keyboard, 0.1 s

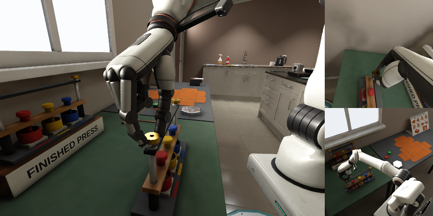R -20 139 265, 11 99 -10, -70 0 -71, 9, tips 21 46 176, 21 91 178, 9 63 89, -14 60 80, -31 60 72. Base. Camera 337, 0 33 95, 100 0 0

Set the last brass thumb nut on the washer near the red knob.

> x9
